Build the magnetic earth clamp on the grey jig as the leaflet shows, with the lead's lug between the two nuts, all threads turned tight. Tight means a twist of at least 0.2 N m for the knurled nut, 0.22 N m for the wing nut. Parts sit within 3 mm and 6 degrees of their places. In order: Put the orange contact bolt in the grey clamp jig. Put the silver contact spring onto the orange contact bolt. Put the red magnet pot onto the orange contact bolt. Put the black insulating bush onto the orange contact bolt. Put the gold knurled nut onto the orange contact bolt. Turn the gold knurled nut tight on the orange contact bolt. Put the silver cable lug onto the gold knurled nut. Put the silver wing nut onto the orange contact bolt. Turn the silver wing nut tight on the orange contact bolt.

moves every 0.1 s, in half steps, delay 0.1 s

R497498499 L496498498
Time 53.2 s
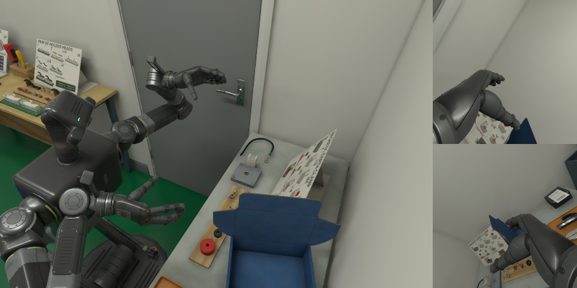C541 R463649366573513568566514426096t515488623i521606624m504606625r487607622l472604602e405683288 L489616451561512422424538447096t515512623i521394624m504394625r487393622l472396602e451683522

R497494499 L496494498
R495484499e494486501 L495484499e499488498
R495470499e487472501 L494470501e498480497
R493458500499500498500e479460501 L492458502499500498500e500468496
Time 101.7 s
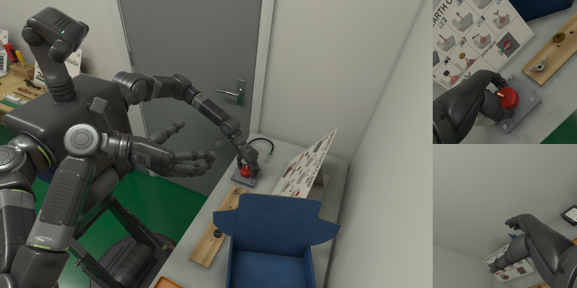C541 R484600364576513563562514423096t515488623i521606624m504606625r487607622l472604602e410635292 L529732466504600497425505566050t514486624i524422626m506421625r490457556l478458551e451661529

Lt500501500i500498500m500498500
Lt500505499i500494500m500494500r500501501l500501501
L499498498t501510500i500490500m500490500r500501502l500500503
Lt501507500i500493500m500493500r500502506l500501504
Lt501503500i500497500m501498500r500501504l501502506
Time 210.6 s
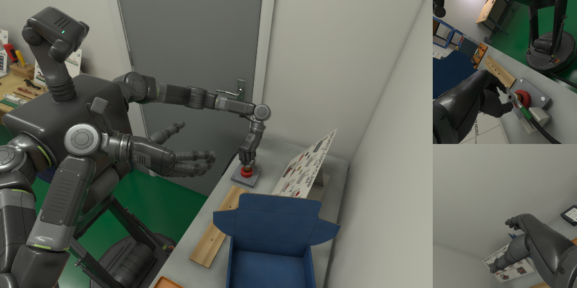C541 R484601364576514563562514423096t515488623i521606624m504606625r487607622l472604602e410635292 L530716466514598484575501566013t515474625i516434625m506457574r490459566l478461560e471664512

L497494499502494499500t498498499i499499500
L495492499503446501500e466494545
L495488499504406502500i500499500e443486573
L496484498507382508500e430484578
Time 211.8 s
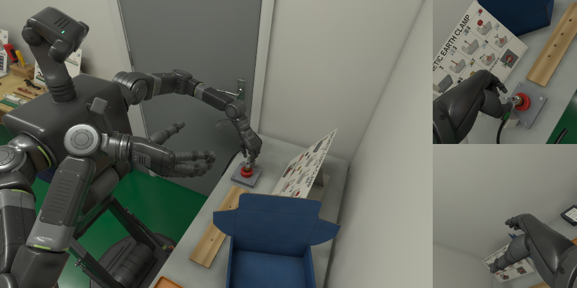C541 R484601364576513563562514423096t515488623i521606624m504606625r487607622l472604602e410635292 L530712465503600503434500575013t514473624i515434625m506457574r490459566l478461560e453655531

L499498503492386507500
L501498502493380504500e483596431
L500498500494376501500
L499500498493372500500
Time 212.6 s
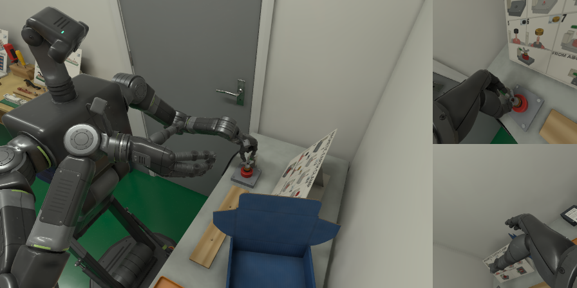C541 R484601364576513563562514423096t515488623i521606624m504606625r487607622l472604602e410635293 L530712466505600494422500437013t514473624i515434625m506457574r490459566l478461560e449690501

L496524498
L497518499501516502500
L498510501502544503500e487482549
L500500500504578502500e482460585
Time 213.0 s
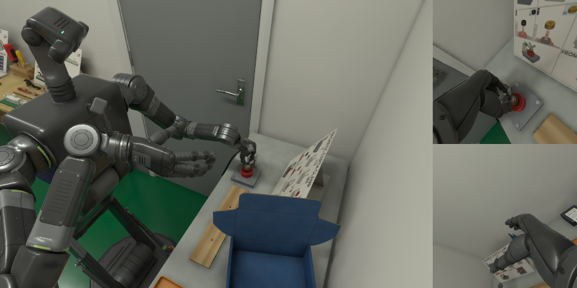C541 R484601363576513563562514423096t515488623i521606624m504606625r487607622l472604602e410635293 L530716466505600495425500433013t514473624i515434625m506457574r490459566l478461560e449693496

L500498500506606503500
L499498498505624501500
L499498498507626500500
L499496498506622499500
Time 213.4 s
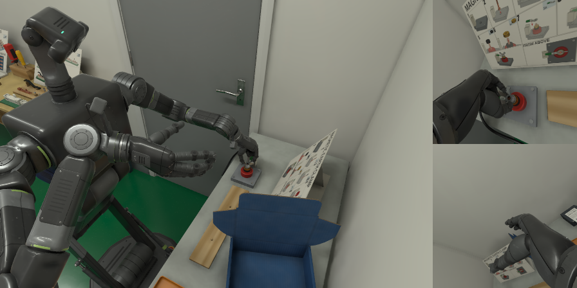C541 R484600364576513563562514423096t515488623i521606624m504606625r487607622l472604602e410635293 L530717466499600497400499498013t516473624i515433625m506457574r490459566l478461560e446683514

L499496498507616496500
L498496497506606494500e536400549
L497496495505600492500t499500501e548396534
L497496499505594492500e547418517
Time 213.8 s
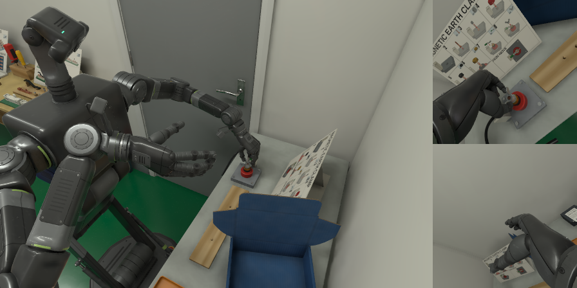C541 R484600364576513563562514423096t515488623i521606624m504606625r487607622l472604602e410635293 L530717466502600503426499567013t516473624i515433625m506457574r490459566l478461560e450663528

L498496501504592491500
L498496501503594489500t499500500
L497498499502600487500
L496498500499610487500
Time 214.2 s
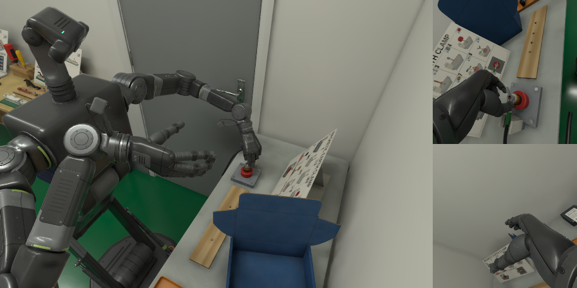C541 R484600364576513563562514423096t515488623i521606624m504606625r487607622l472604602e410635292 L530717466510599503480499598013t516473625i515433625m506457574r490459566l478461560e457655529

L497498502496620486500t498500499i500501500
L498498501496626489500
L500498500496622493500t498500499
L499498498498600497500
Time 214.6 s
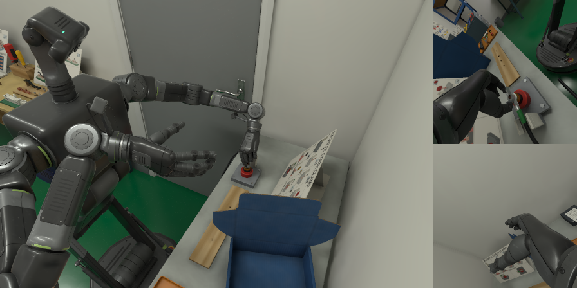C541 R484600364576514563562514423096t515488623i521606624m504606625r487607622l472604602e410635293 L530717466516598489556500583014t515474624i515433625m506457574r490459566l478461560e466662518

L499496498499572498500
L497496499500538500500
Lt498499500
hold
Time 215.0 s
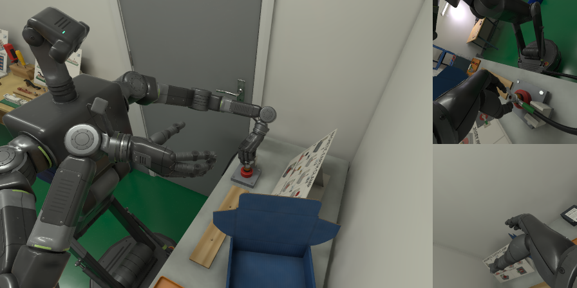C541 R485601364576514563562514423096t515488623i521606624m504606625r487607622l472604602e410635292 L530717466510598481586501552014t515474624i515433625m506457574r490459566l478461560e476663507

Lt498498500
hold
L499496498502488499500
L496494498502464499500t498498500
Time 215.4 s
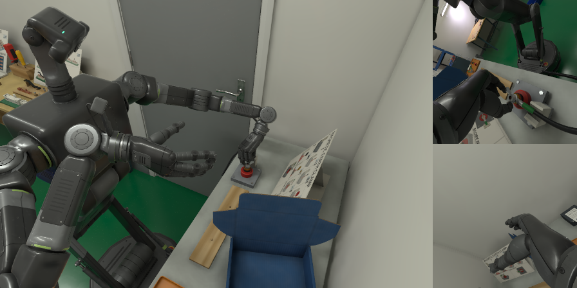C541 R484600364576513563562514423096t515488623i521606624m504606625r487607622l472604602e410635292 L530717466510598482585501552014t515474624i515433625m506457574r490459566l478461560e476663507

L496490498503432501500t498498500
L495488499504402502500
L496484498504382507500t500499500e433472583
L498482497504374511500t501501500
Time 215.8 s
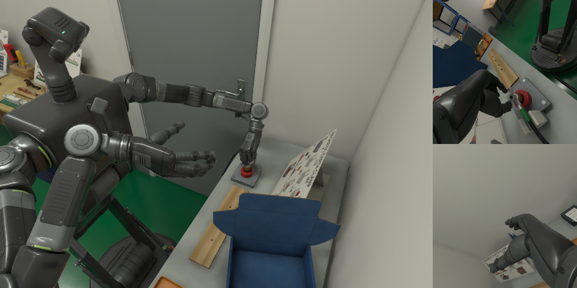C541 R484601364576513563562514423096t515488623i521606624m504606625r487607622l472604602e410635292 L530716466515598489558500581012t513472624i515433625m506457574r490459566l478461560e469663515

L501480497501380513500t502501500
L501484497497394511500
L501486497496404509500
L500490496496408509500e480460528
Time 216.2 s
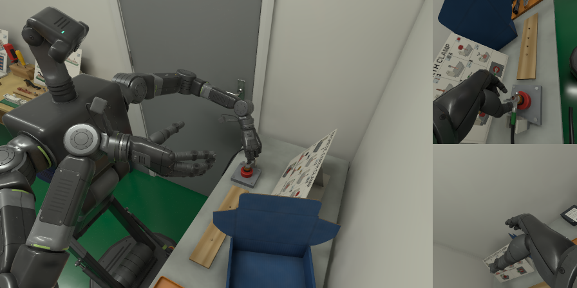C541 R484600364576513563562514423096t515488623i521606624m504606625r487607622l472604602e410635292 L530713466509600503475500597013t515473624i515433625m506457574r490459566l478461560e458654528

L500492496493410509500e472510512
L500496496493408509500e458574492
L500498500492398507500e449624465
L502498503492386507500e457628446
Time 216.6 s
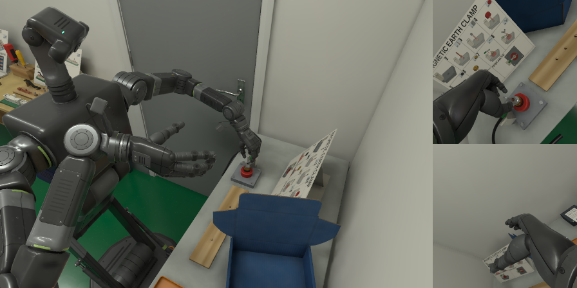C541 R484601364576513563562514423096t515488623i521606624m504606625r487607622l472604602e410635292 L529712465501600502424500565013t515473624i515433625m506457574r490459566l478461560e453655531

L500498504490376503500
L500498500494374501500
L499498498495372499500
L498498497495372499500
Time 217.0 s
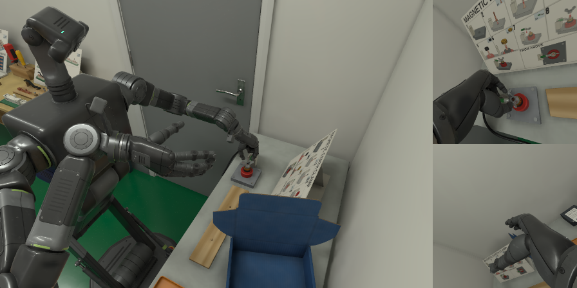C541 R484600364576513563562514423096t515488623i521606624m504606625r487607622l472604602e410635292 L530712466500600496401500488013t515473624i515433625m506457574r490459566l478461560e447677519

L496506498495396499500
L495514496497426499500
L495522496500458500500
L498524497
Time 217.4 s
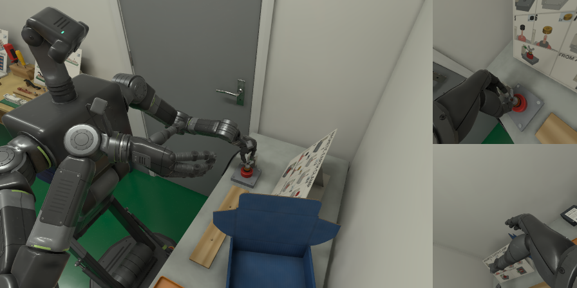C541 R484601363576513563562514423096t515488623i521606624m504606625r487607622l472604602e410635293 L530713466505600494428500431013t515473624i515433625m506457574r490459566l478461560e451690501

L499518498503516501500
L500508500504544502500
L498500501504578502500e481456583
L500498500505606504500
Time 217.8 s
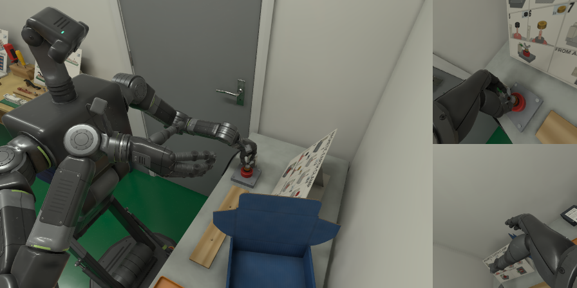C541 R484601363576513563562514423096t515488623i521606624m504606625r487607622l472604602e410635293 L530717466504600495418500442013t515473624i515433625m506457574r490459566l478461560e449690501

L499498498506622503500
L499498498507626500500
L497496499506620499500t498500500
L498496497507612496500
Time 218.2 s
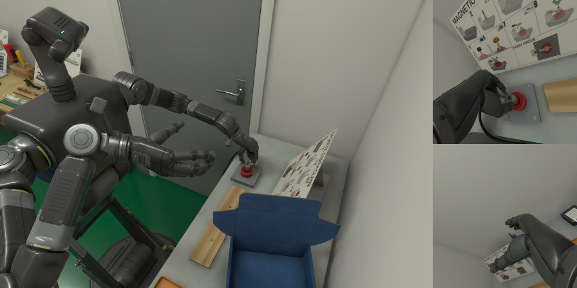C541 R484600364576513563562514423096t515488623i521606624m504606625r487607622l472604602e410635293 L530717466499600499402499519013t516473624i515433625m506457574r490459566l478461560e447675521

L498496497506604494500
L499496498505598492500t497500500e530436519
L497496499505594492500
L497498499504594491500
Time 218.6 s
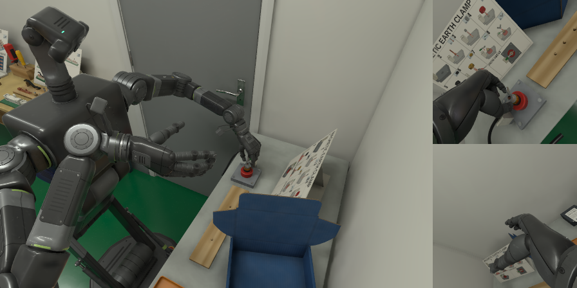C541 R484600364576513563562514423096t515488623i521606624m504606625r487607622l472604602e410635292 L530717466503600504436499577013t516473625i515433625m506457574r490459566l478461560e452658530

L497498499503598489500
L497498499500602488500
L497498499499614487500t498500499
L497496499497622488500
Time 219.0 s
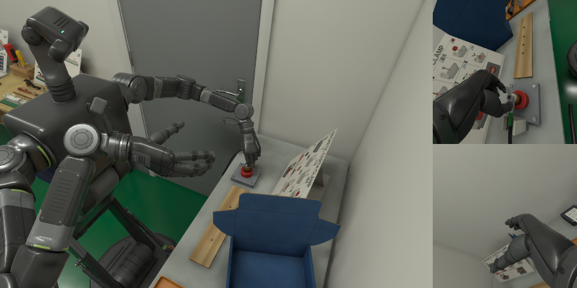C541 R484600364576513563562514423096t515488623i521606624m504606625r487607622l472604602e410635292 L530717466513599501497500600013t515473625i515433625m506457574r490459566l478461560e457659526

L498496501496628489500
L498496501495626491500
L499496498496602498500
L499494498498568501500t499500500i501502500
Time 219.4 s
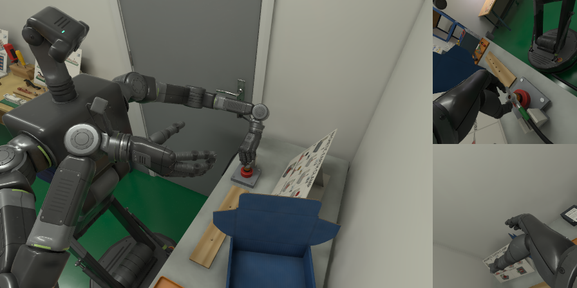C541 R484601364576514563562514423096t515488623i521606624m504606625r487607622l472604602e410635292 L530717466515598485571500570014t515474624i515433625m506457574r490459566l478461560e470664513

L496492498501514502500
L496490498502466499500i500501500
L496488498504418502500i500499500e450492564
L496486498505390504500i499499500e435484580
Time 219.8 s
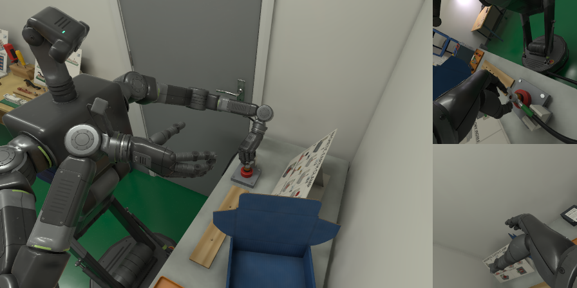C541 R485601363576513563562514423096t515488623i521606624m504606625r487607622l472604602e410635292 L530716466514598485572500569013t514474624i516434625m506457574r490459566l478461560e473664510

L496482498503376510500t501499501e430480578
L497480495503374512500
L500482496499384514500t501500500
L501484495497396511500
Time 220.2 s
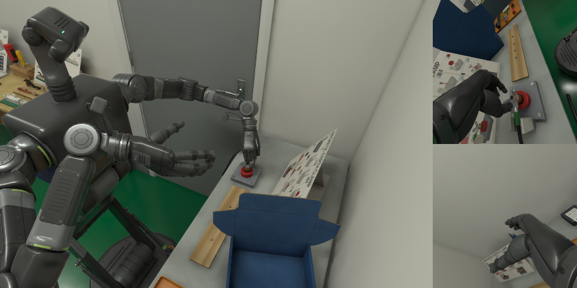C541 R484600364576513563562513423096t515488623i521606624m504606625r487607622l472604602e410635292 L530714466514599499510499600013t514473625i515433625m506457574r490459566l478461560e460660524

L502486496496404509500
L500492496494406510500e470502516
L500494496493406509500e456570489
L499498498491400508500e443630455
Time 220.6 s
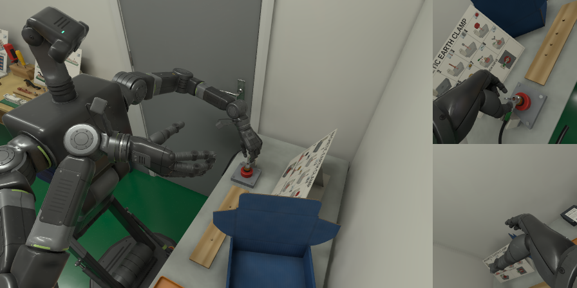C541 R484600364576513563562514423096t515488623i521606624m504606625r487607622l472604602e409635292 L530712466504600503439500579013t515473624i515433625m506457574r490459566l478461560e454654531

L499498503492388507500e452632438
L499500503491378505500
L500498500492372502500
L500498500493374500500
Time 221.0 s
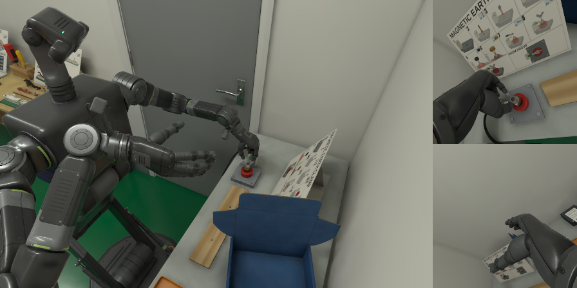C541 R484601364576513563562514423096t515488623i521606624m504606625r487607622l472604602e410635292 L530712466499600499403500526013t515473624i515433625m506457574r490459566l478461560e445677521

L497498499495372499500
L496504498495388499500
L497512495497416499500
L497522495500448500500
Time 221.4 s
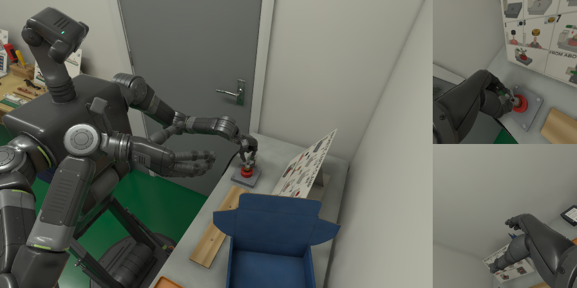C541 R484600364576513563562514423096t515488623i521606624m504606625r487607622l472604602e410635293 L530712466505600493420500440013t515473624i515433625m506457574r490459566l478461560e448691501

L496526498501476502500
L496520498
L497510499
L497502499
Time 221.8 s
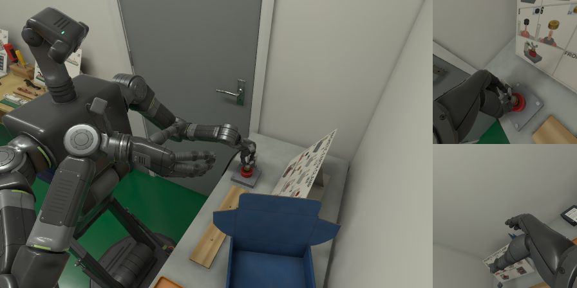C541 R484600364576513563562514423096t515488623i521606624m504606625r487607622l472604602e410635293 L530717466506600494431500428013t515473624i515433625m506457574r490459566l478461560e449695494

hold
hold
L499498498501524502500
L500498500503552501500
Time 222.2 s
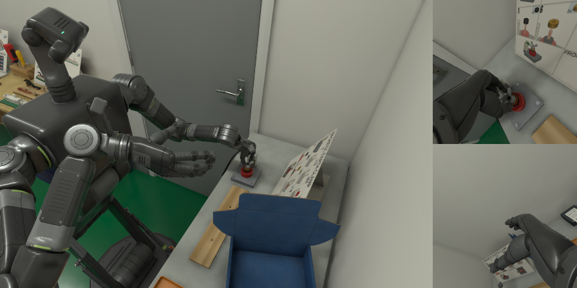C541 R484600364576513563562514423096t515488623i521606624m504606625r487607622l472604602e410635293 L530717466505600494430500429013t515473624i515433625m506457574r490459566l478461560e449695494

L501496502504586502500
L500498500506608503500e479438607
L499496498505622501500
L499498498506626499500t499499500
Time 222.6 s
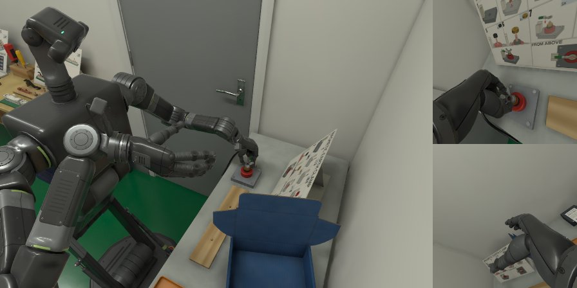C541 R484600364576513563562514423096t515488623i521606624m504606625r487607622l472604602e410635293 L530717466500600497402499481014t516474624i515433625m506457574r490459566l478461560e445688508

L499496498506622499500
L498496497507616496500
L498496497508610493500t498500500
L497498499507602491500
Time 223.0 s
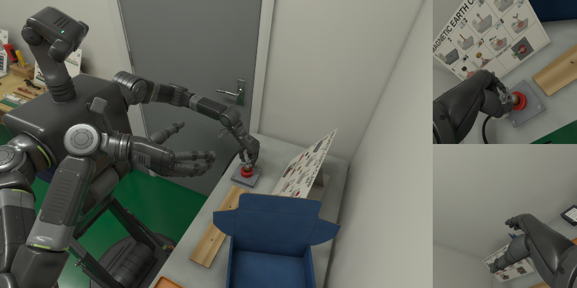C541 R484601364576513563562514423096t515488623i521606624m504606625r487607622l472604602e410635293 L530717466501600502419499558013t516473624i515433626m506457574r490459566l478461560e448669525

L497496499504598491500
L497498499503598489500i501501499
L497498499503602489500t498499500
L497498499500608488500
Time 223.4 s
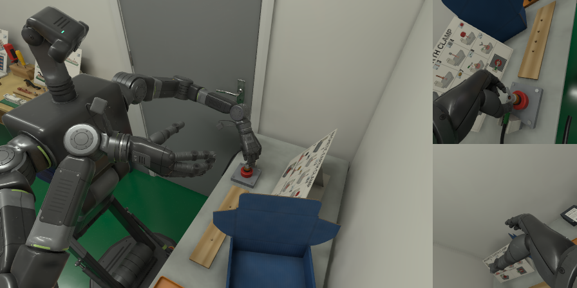C541 R484600364576513563562514423096t515488623i521606624m504606625r487607622l472604602e410635292 L530717466509600503473500596013t516473624i515433625m506457574r490459566l478461560e454660527

L497498502499620487500i500501500
L498498501495626487500t498500500
L498498501494628490500
L500496500495610496500i500502500
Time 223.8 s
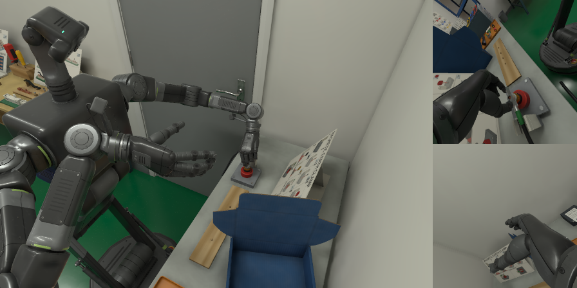C541 R484600364576514563562514423096t515488623i521606624m504606625r487607622l472604602e410635292 L530717466516598490550500587013t515473625i515433625m506457574r490459566l478461560e465664518

L500496500499582498500
L500494500502534499500
L497494499502484499500i500500501
L496490500503434501500i500499500e458496555
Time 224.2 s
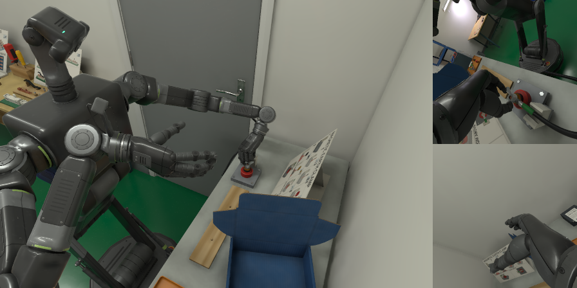C541 R485601363576514563562514423096t515488623i521606624m504606625r487607622l472604602e410635292 L530717466511598483582501557013t515474625i515434625m506457574r490459566l478461560e475664507

L495488499505400504500
L496484498507380508500t500499500e427490578
L500482496504372511500t501500500
L500482496503378512500
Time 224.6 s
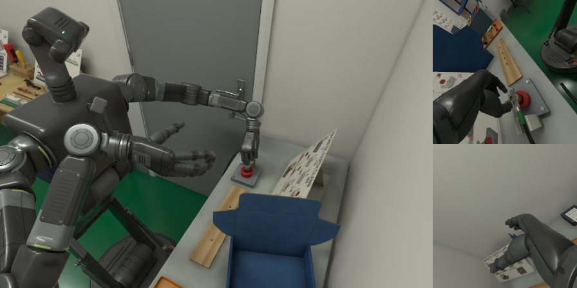C541 R484600364576513563562513423096t515488623i521606624m504606625r487607622l472604602e410635292 L530715466515599496528500596013t514473625i515433625m506457574r490459566l478461560e465663519

L500482496500390512500t501500500
L500486496496400509500t501500500e464472537
L501490495493400509500e456522512
L501496497492396510500e446590476
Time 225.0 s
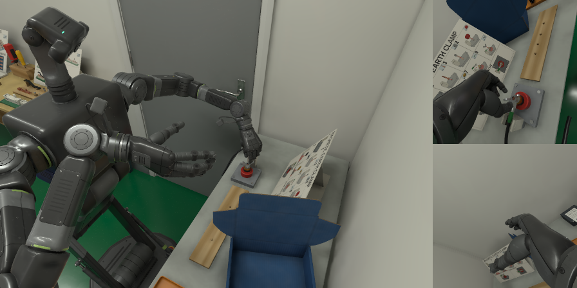C541 R484600364576513563562514423096t515488623i521606624m504606625r487607622l472604602e410635292 L530712466507600504456499590013t515473625i515433625m506457574r490459566l478461560e455657529

L500498500492390510500e445618449
L499500503492382507500
L501496502493378504500e476590431
L500498500492374502500
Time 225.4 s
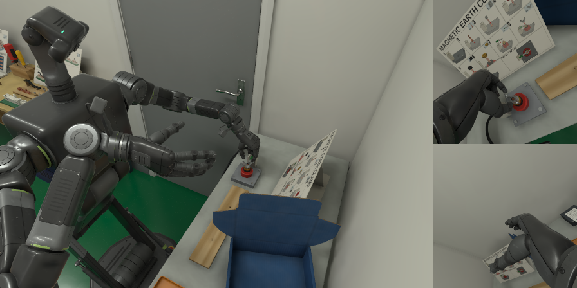C541 R484600364576513563562514423096t515488623i521606624m504606625r487607622l472604602e410635292 L530712466500600500407500536013t515473625i515433625m506457574r490459566l478461560e445675522

L499498498493374500500
L498498497495370499500
L497502495496388498500
L495512496497414499500
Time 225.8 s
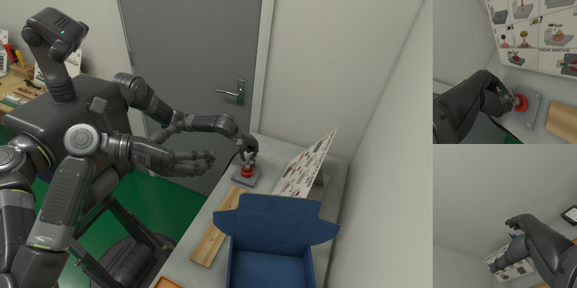C541 R484600364576513563562514423096t515488623i521606624m504606625r487607622l472604602e410635293 L530712466503600494412500453013t515473625i515433625m506457574r490459566l478461560e446691504

L496520498500448500500
L496526498500476500500
L497520499501506502500
L498512501502536503500
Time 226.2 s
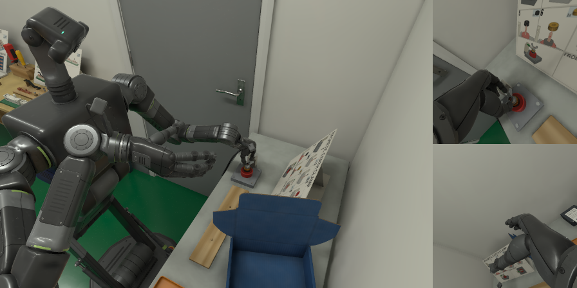C541 R484601363576513563562514423096t515488623i521606624m504606625r487607622l472604602e410635293 L530716466506600494431500428013t515473625i515433625m506457574r490459566l478461560e448696491

L500502500504568502500e484472575
L500498500504600502500
L499498498506618503500
L499498498507626500500
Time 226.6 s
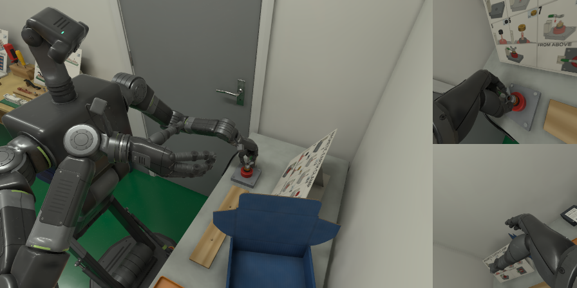C541 R484601363576513563562514423096t515488623i521606624m504606625r487607622l472604602e410635293 L530717466502600495408500461013t516473625i515433625m506457574r490459566l478461560e445691503

L498498497506626499500
L498496497507624496500t498500499
L498496497507618496500
L498496497507610491500t498500500i500502501e548398546
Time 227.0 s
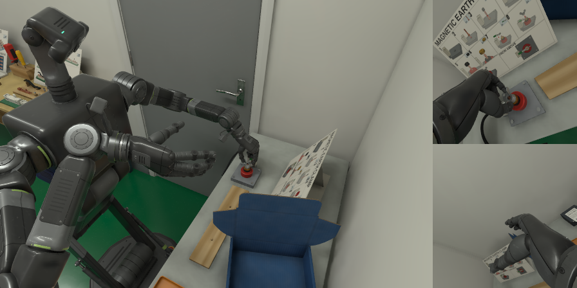C541 R484600364576513563562514423096t515488623i521606624m504606625r487607622l472604602e410635293 L530717466500600502414499551013t516473624i515432625m506457574r490459566l478461560e446674522

L498496497504600491500t498500500e552406530
L497496499504598491500i499502500
L497498502503596489500
L496498500500602488500
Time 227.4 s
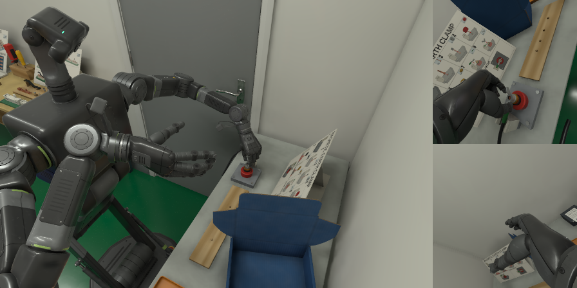C541 R484601364576513563562514423096t515488623i521606624m504606625r487607622l472604602e410635292 L530717466508600504466499594013t515474624i515433626m506457574r490459566l478461560e455658529

L497498502499612487500t498499500i500501499
L498498501496622486500
L498498501494628490500
L500496500496622493500
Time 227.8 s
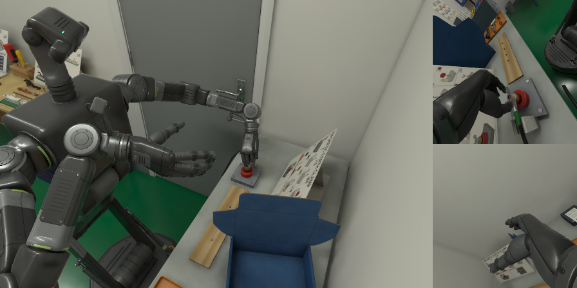C541 R484600364576513563562514423096t515488623i521606624m504606625r487607622l472604602e410635293 L530718466516598493540500592013t515473624i515433625m506457574r490459566l478461560e463663520

L499494498498596497500
L499494498499566498500
L497496499500534500500t499499500
Li500499500
